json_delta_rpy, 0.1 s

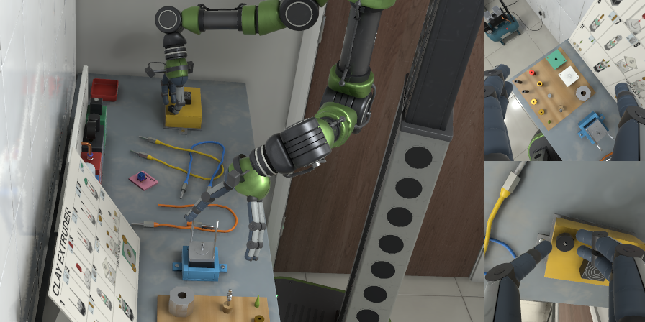R 534 -112 72, 3 -4 -100, 59 -81 5, 30, tips 0 -24 145, 12 23 147, -12 23 147. L 248 583 284, 23 51 -83, 91 -42 0, 126, tips 0 75 145, 12 -74 147, -12 -74 147. Base. Camera 91 1661 1281, 10 -79 -60, -97 -21 12

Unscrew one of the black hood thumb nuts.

{"right": {"rotation": {"roll": 0.0, "pitch": 0.2, "yaw": -12.1}}}
